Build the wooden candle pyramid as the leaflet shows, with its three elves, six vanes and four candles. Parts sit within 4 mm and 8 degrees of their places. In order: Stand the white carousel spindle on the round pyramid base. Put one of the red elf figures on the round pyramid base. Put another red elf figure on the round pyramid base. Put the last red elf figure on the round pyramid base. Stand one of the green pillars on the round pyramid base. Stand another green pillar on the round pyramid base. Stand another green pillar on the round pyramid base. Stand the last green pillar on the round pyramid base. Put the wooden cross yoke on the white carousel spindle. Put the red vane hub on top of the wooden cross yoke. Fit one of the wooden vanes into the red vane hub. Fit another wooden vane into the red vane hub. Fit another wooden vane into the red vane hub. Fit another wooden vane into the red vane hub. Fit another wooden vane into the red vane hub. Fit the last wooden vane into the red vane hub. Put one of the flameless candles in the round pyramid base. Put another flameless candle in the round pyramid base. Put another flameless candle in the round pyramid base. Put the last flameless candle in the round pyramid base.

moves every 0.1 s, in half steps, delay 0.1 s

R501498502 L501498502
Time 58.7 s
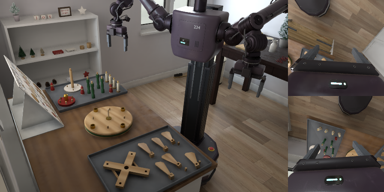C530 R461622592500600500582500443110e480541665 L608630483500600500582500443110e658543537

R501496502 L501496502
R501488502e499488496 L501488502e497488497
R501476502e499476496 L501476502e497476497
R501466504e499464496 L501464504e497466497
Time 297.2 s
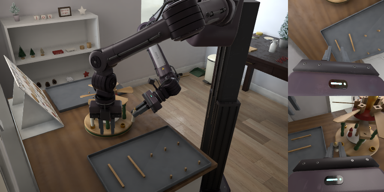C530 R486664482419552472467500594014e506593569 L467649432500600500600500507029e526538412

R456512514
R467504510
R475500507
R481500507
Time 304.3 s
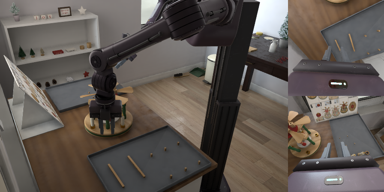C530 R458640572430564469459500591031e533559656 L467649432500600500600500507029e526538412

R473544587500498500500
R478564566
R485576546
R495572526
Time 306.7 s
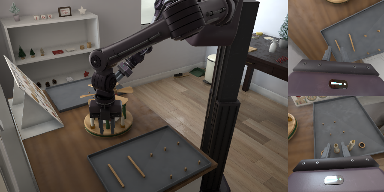C530 R452677591431564467457500590031e529572649 L467649433500600500600500507029e526538412

hold
hold
R502498499500500500468
hold
hold
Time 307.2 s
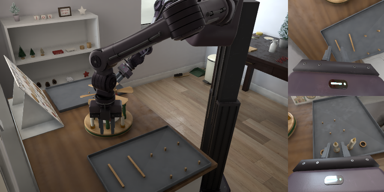C530 R452678591431564467457500590031e529572649 L467649433500600500600500507029e526538412

hold
hold
hold
hold
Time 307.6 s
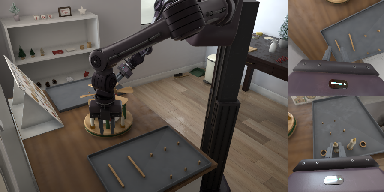C530 R452678591431564467457500590014e529572649 L467649433500600500600500507029e526538412

hold
R502478499
R504458494
R513460472499492503500
R521468443498482505500
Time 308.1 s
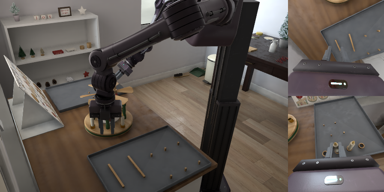C530 R453671588431564465455500589014e530568651 L467649433500600500600500507029e526538412

R529478418498476505500
R534484404497472503500
R538486398495470504500e477512483
R539486400496470506500e473514480
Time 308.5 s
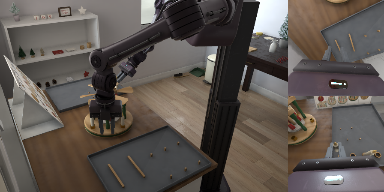C530 R459668571437561452440500580014e529570650 L467649432500600500600500507029e526538412

R537486400496470506500
R539486400495470504500
R540486402495470504500
R540486403495470504500
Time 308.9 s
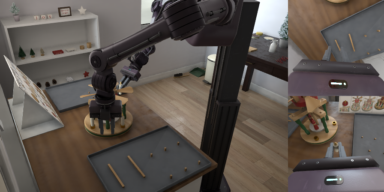C530 R467665549447557437423500564014e524573646 L467649432500600500600500507029e526538412

R537488407494472502500
R534492414494474502500
R523502431496480501500e468518465
R511510451498488501500
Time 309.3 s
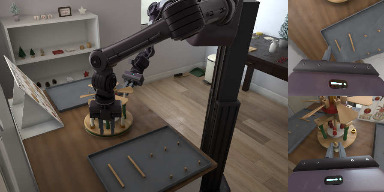C530 R475664527461553425411500546014e516579637 L467649432500600500600500507029e526538412

R500510466498494501500
R491508476
R488504481
R490502485
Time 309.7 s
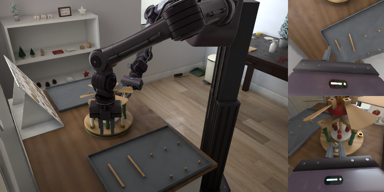C530 R474666521464553423410500543014e513582632 L467649432500600500600500507029e526538412

R493500492
hold
hold
R503498503
hold
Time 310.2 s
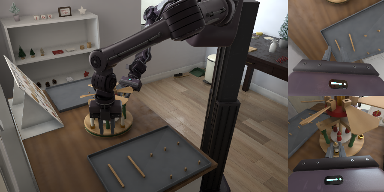C530 R473666519463553423410500543014e513582631 L467649432500600500600500507029e526538412

hold
R503500503
hold
hold
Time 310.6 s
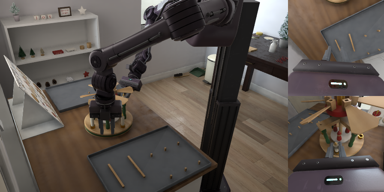C530 R473666520463553423410500543014e513582631 L467649432500600500600500507029e526538412

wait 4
R502502499
R502506499502498499500
R502506499
R500506500
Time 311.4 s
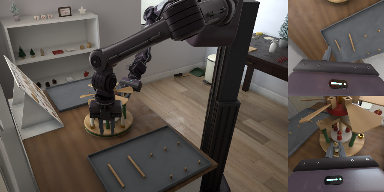C530 R473667519464553423409500542014e512583630 L467649432500600500600500507029e526538412

R503508501
R503506503502500499500
R503506501507500497500
R499506498513500495500
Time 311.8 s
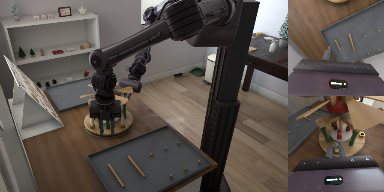C530 R473669519465556425409500542014e512583629 L467649432500600500600500507029e526538412

R499508496514500492500
R500508496512500493500
R499508498509500496500
R501510502506500498500
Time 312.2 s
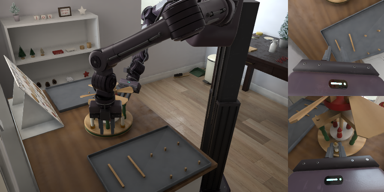C530 R472671518467564431409500542014e509582627 L467649432500600500600500507029e526538412

R503508501
hold
hold
R503502501500500500514
hold
